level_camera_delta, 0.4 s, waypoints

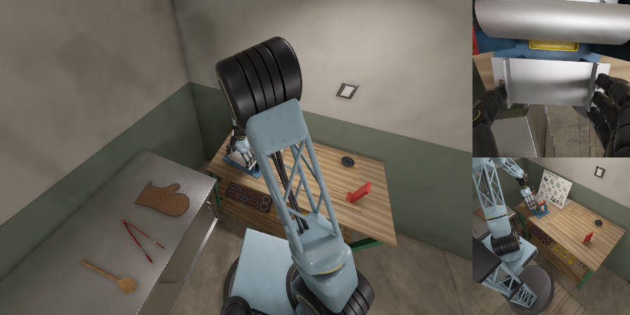R 31 746 583, 1 100 0, 83 -1 -56, 131, tips 0 -80 176, 30 74 178, 0 74 178, -30 73 178. Base. Head 17 52. Camera 1767, 1 79 62, 100 -1 0

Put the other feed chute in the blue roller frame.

R502507499500498500485t500519503i500489502m500489502r500492501 B500500499 E499500
